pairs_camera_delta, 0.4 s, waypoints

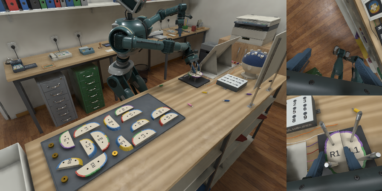R 425 -198 1293, 41 91 1, -79 36 -50, 47. L 328 -561 1471, 2 83 56, -12 55 -82, 110. Base. Camera 642, -2 -83 -56

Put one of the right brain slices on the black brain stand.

R: position x=+0 y=+1 z=+1 grip=+11 | L: position x=+0 y=+0 z=+0 | base forward=+0 left=+0 turn_left=+0.0
